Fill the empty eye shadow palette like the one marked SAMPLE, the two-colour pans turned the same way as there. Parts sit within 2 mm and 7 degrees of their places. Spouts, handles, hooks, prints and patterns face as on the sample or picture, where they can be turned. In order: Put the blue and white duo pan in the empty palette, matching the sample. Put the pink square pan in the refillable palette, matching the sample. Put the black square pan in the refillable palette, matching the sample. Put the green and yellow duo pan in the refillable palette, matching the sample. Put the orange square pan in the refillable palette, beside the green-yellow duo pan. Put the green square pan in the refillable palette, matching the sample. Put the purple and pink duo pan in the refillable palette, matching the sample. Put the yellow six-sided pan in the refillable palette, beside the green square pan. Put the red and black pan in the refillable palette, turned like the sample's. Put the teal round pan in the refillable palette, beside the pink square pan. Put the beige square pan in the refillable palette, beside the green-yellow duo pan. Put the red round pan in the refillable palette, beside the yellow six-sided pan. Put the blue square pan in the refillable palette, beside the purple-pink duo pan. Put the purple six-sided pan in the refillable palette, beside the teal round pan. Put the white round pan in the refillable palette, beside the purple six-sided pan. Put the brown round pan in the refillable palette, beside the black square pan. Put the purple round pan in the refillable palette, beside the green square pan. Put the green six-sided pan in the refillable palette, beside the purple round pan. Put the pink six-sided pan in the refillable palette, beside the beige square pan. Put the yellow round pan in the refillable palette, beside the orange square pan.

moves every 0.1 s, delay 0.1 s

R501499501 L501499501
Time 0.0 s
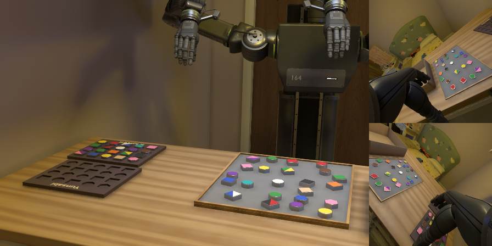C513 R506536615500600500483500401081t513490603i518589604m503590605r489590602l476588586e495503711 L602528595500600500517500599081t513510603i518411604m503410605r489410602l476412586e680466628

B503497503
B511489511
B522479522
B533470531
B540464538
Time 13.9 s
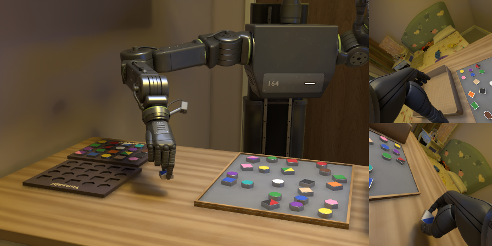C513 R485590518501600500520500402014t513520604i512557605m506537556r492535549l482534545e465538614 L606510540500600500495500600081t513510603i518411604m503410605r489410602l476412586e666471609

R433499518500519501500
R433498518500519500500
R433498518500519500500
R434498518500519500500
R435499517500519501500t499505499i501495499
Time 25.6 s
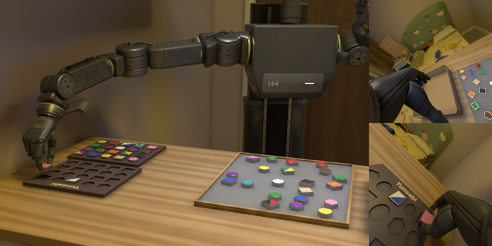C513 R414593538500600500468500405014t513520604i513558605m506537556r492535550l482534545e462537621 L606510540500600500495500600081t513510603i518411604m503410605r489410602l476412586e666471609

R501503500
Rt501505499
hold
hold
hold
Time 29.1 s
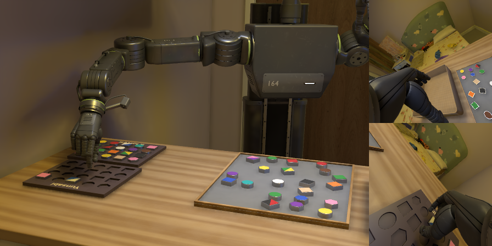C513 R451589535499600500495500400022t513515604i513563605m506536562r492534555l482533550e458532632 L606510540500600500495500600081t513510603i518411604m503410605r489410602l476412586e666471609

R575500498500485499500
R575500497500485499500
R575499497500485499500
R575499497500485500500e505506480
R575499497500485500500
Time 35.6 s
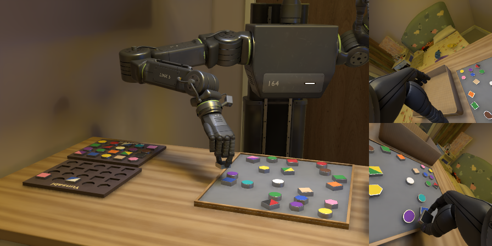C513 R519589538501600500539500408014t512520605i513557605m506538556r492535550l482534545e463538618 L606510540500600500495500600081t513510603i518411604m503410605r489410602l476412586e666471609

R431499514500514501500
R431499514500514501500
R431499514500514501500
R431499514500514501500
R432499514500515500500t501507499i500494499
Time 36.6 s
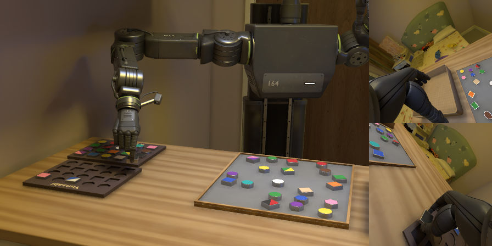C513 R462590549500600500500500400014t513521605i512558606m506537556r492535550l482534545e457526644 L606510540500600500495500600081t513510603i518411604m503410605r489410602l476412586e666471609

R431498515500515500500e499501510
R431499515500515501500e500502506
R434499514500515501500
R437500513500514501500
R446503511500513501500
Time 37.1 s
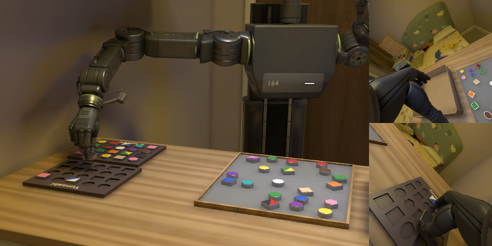C513 R432590555501600500478500403014t513521605i512558606m506537556r492535550l482534545e457526647 L606510540500600500495500600081t513510603i518411604m503410605r489410602l476412586e666471609

R456507509500512501500
R469509507500510501500
R481509505500507501500
R490508503
R496506502
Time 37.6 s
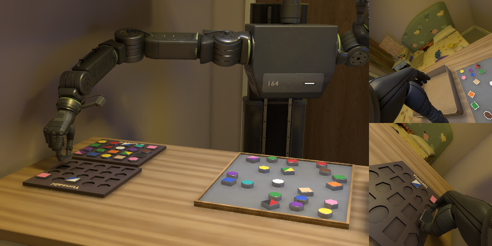C513 R422593558500600500467500406014t513521605i512558606m506537556r492535550l482534545e457527645 L606510540500600500495500600081t513510603i518411604m503410605r489410602l476412586e666471609

R500504501500501500500
hold
hold
hold
hold
R501503501
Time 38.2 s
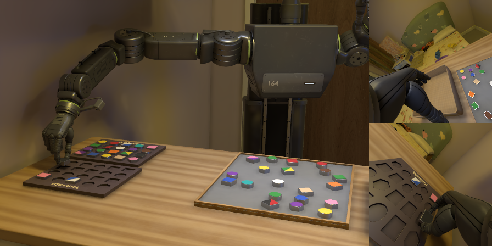C513 R421595558500600500466500406014t513521605i512558606m506537556r492535550l482534545e457527644 L606510540500600500495500600081t513510603i518411604m503410605r489410602l476412586e666471609

R501506501
R500507501
R500506501
R501504501
R501503501
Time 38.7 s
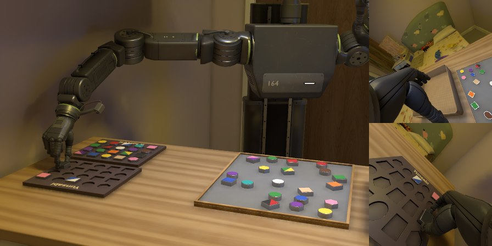C513 R421597557500600500466500406014t513521605i512558606m506538556r492535550l482534545e457528643 L606510540500600500495500600081t513510603i518411604m503410605r489410602l476412586e666471609

hold
hold
hold
Rt500505499i501495499
Rt500502500i500498500
Rt500499500i500501500
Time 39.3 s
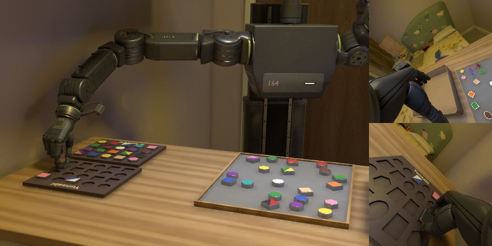C513 R421598557500600500466500406014t513520605i512557606m506537556r492535550l482534545e457528643 L606510540500600500495500600081t513510603i518411604m503410605r489410602l476412586e666471609

Rt500499500i500502500
Rt500498500i500503500
Rt500498500i500503500
Rt500495500i500505500
Ri500506500
Rt501495500i500506500
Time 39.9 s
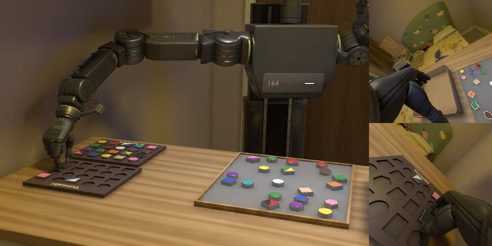C513 R421598558500600500466500406019t513517605i512561605m506537556r492535550l482534545e457528643 L606510540500600500495500600081t513510603i518411604m503410605r489410602l476412586e666471609

Ri500505500
Rt500500499
R501497501t500502500i500501500m500500501r500500501l500500501
R501494501t499502500i500498500m499499507r500499506l500499505
R501489501t500504500i501497500r500499505
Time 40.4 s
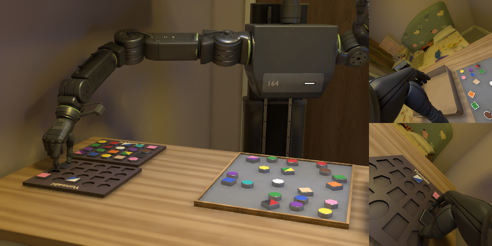C513 R421598558500600500466500406024t513515605i512565605m506537556r492534550l482534545e457528644 L606510540500600500495500600081t513510603i518411604m503410605r489410602l476412586e666471609

R502485501t499500500i500499500
R506481501500496500500t500499500r500500501
R513481501500492500500
R525483500500485500500
R536488500500481500500
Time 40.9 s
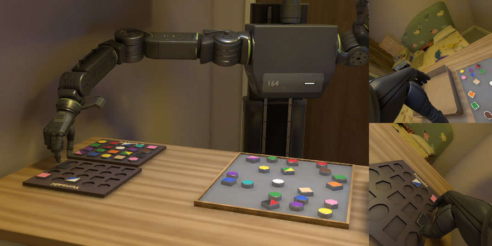C513 R423592558500600500471500404023t513515605i513564605m505536562r492534555l482533550e457526646 L606510540500600500495500600081t513510603i518411604m503410605r489410602l476412586e666471609

R549493499500477500500
R558496498500476500500
R564498498500475500500
R567499498500475499500
R568499498500475499500
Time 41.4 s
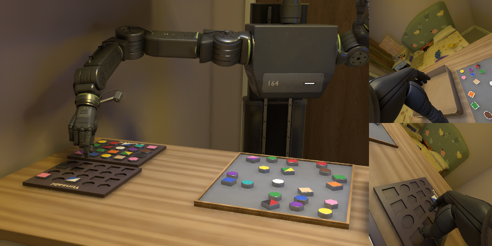C513 R444590556499600500502500400023t513515605i513564605m505536562r492534555l482533550e457525649 L606510540500600500495500600081t513510603i518411604m503410605r489410602l476412586e666471609

R569499498500475499500
R569499498500476499500
R569499498500476499500
R568499498500475499500
R568499498500475499500
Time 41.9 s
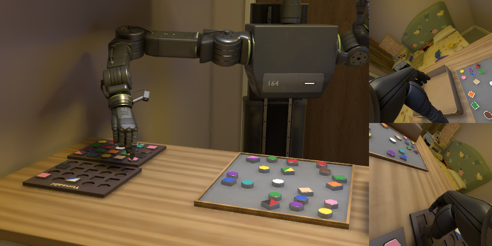C513 R471589555500600500536500407023t513515605i513564605m505536562r492534555l482533550e457525647 L606510540500600500495500600081t513510603i518411604m503410605r489410602l476412586e666471609

R568500499500475499500
R568499498500475500500
R568499498500475500500
R568499498500476500500
R567499498500476499500
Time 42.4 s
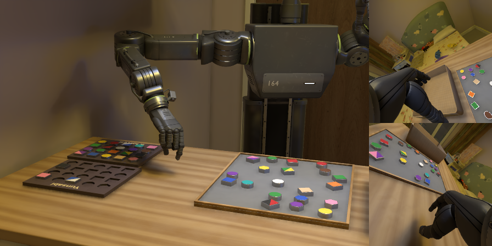C513 R498589554499600500566501425023t513515605i513564605m505536562r492534555l482533550e458530636 L606510540500600500495500600081t513510603i518411604m503410605r489410602l476412586e666471609

R567499499500476499500
R567499498500476499500e511513457
R568499499500475500500e515514454
R567499498500475500500e519513451
R567499498500475500500
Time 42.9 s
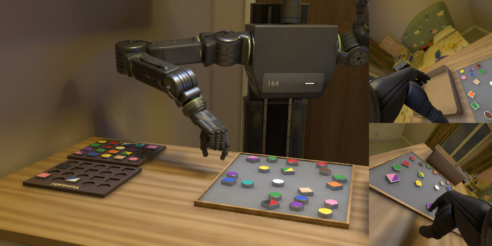C513 R525590552500600500587500451023t513515605i513564605m505536562r492534555l482533550e462536619 L606510540500600500495500600081t513510603i518411604m503410605r489410602l476412586e666471609

R567499498500476499500
R567499499500476499500
R565501499499476499500
R562503499499476500500
R554506499499477500500
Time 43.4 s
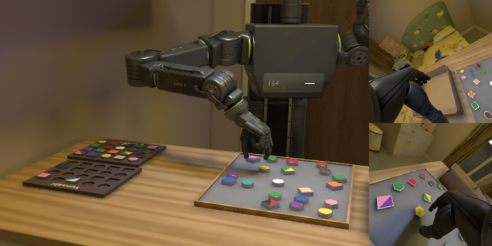C513 R552590551500600500599500484023t513515605i513564605m505536562r492534555l482533550e475542599 L606510540500600500495500600081t513510603i518411604m503410605r489410602l476412586e666471609

R544509499500479500500e534510467
R531510500500484500500
R520509501500489500500
R511506501
R505504501500497499500
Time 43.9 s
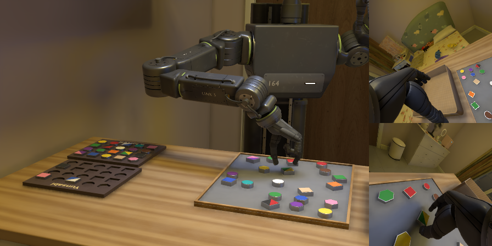C513 R567594550500600500600500508023t513515605i513564605m505536562r492534555l482533550e485546589 L606510540500600500495500600081t513510603i518411604m503410605r489410602l476412586e666471609

R501502501
hold
R500500501499500500500
hold
hold
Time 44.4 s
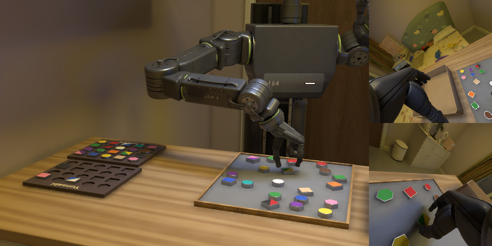C513 R567594550500600500600500510023t513515605i513564605m505536562r492534555l482533550e485546589 L606510540500600500495500600081t513510603i518411604m503410605r489410602l476412586e666471609

hold
R501504501500499500500
R501507501t500503500i500497500
R501509501t500504500m500500499
R501508501t500507499i500494499m500500498r500500498l500500498
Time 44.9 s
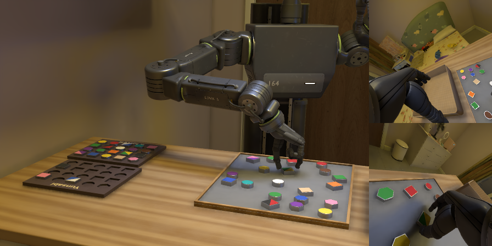C513 R568596550500600500599500511020t513517605i513562605m505536562r492534555l482533550e486547589 L606510540500600500495500600081t513510603i518411604m503410605r489410602l476412586e666471609

Rt500502500i500498500m501500500r499500500l501500500
R500503502t500499500i500500501m500500501r500500501l500500501
Ri500501500
R500500501t500502500i500498500
Rt500505500i500494500
